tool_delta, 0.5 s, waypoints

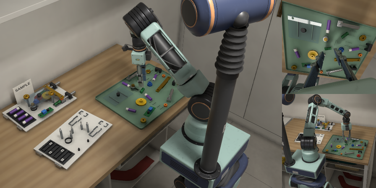R 8 992 1293, 7 100 -2, 24 0 97, 42. Base. Camera 1068, 0 64 77, 100 0 0

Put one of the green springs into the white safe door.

R502497505501500517500 B500500500
